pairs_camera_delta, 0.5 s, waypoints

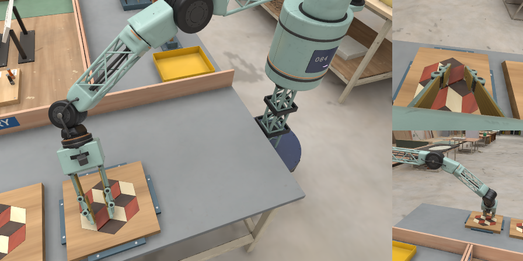R -312 270 892, 22 96 20, -94 26 -23, 46. Base. Camera 928, 5 -65 -76

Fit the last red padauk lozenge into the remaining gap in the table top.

position x=+0 y=+0 z=+6 rotation rx=-4.7 ry=-0.7 rz=+0.3 grip=-9 | base forward=+0 left=+0 turn_left=+0.0
